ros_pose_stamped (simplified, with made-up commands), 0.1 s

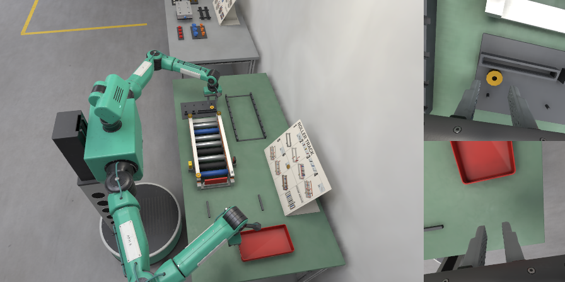R 488 -478 191, 0 0 -100, -2 -100 0, 22. L 582 443 68, 0 0 -100, -100 -1 0, 40. Base. Camera 312 -827 1350, 13 59 -80, 98 -18 3
right_pose: {position: {x: 0.4885, y: -0.4781, z: 0.1908}, orientation: {x: -1.000, y: 0.011, z: 0.000, w: 0.001}}
right_gripper: {position: 0.0224}
left_pose: {position: {x: 0.5819, y: 0.4434, z: 0.0682}, orientation: {x: 0.710, y: -0.705, z: 0.001, w: 0.001}}
left_gripper: {position: 0.0401}
base: {forward: 0.0000, left: 0.0000, turn_left: 0.000}

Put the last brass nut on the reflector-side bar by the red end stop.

right_pose: {position: {x: 0.4886, y: -0.4780, z: 0.1908}, orientation: {x: -1.000, y: 0.011, z: 0.000, w: 0.002}}
left_pose: {position: {x: 0.5817, y: 0.4434, z: 0.0638}, orientation: {x: 0.709, y: -0.705, z: 0.001, w: 0.001}}
base: {forward: 0.0000, left: -0.0001, turn_left: 0.000}
